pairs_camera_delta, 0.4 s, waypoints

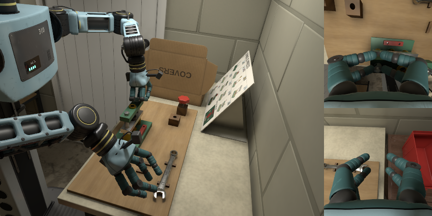R -30 182 562, 70 68 23, -21 50 -84, 35, tips 19 -25 131, 19 26 131, -19 26 131, -19 -25 131. L -74 -23 895, 10 87 49, -21 50 -84, 4, tips 19 11 106, 19 -10 105, -19 -15 109, -19 14 108. Base. Camera 1443, 7 -85 -52

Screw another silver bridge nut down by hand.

R: position x=+0 y=+1 z=+0 grip=+1 thumb thumb_x=+0 thumb_y=+0 thumb_z=+0 index index_x=+0 index_y=+1 index_z=+0 middle middle_x=+0 middle_y=+1 middle_z=+0 ring ring_x=+0 ring_y=+0 ring_z=+0 | L: position x=-14 y=+7 z=-15 rotation rx=-4.4 ry=+52.2 rz=+32.0 grip=-1 thumb thumb_x=+0 thumb_y=+0 thumb_z=+0 index index_x=+0 index_y=+0 index_z=+0 middle middle_x=+0 middle_y=+6 middle_z=-4 ring ring_x=+0 ring_y=-5 ring_z=-3 | base forward=+0 left=+0 turn_left=+0.0
